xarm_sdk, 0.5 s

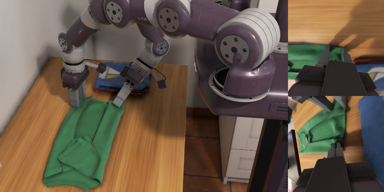R 383 -80 821, 52 41 -75, -2 -87 -49, 6. L 522 -98 807, 1 -1 -100, -20 -98 0, 40. Base. Camera 196 883 1555, 9 -80 -59, -99 -11 0
right.set_servo_cartesian([382.6, -79.9, 820.7, -146.9, -26.4, -17.6])
right.set_gripper_position(56)
left.set_servo_cartesian([521.7, -97.6, 807.4, 179.8, -0.8, -11.5])
left.set_gripper_position(358)
base.move(0.0, 0.0, 0.0)

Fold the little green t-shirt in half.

right.set_servo_cartesian([382.8, -79.8, 820.5, -146.9, -26.3, -17.6])
right.set_gripper_position(57)
left.set_servo_cartesian([522.5, -94.7, 803.8, 179.7, -0.7, -11.5])
left.set_gripper_position(294)
base.move(-0.1, 0.0, 0.0)
